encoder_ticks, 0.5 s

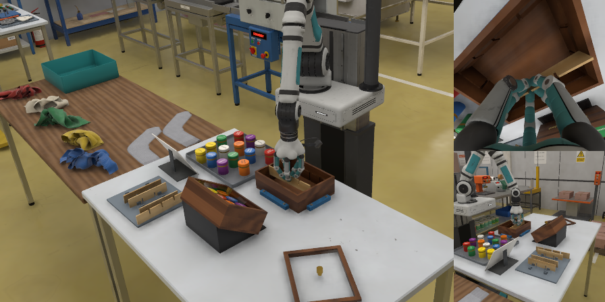R joints -28 22 134 -1 24 35, 388 174 74, 1 -1 -100, 100 -9 1, 11, tips 0 -7 145, 12 -2 147, 8 14 146, -9 14 147, -12 -2 147. Torso joints 758. Base. Camera 1522 1267 1044, -55 -69 -48, -75 66 -10
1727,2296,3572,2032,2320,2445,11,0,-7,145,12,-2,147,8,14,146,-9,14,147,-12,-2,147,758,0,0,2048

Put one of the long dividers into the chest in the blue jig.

1731,2303,3565,2032,2320,2440,0,0,-6,143,8,2,145,7,10,144,-7,9,145,-10,2,145,758,0,0,2048
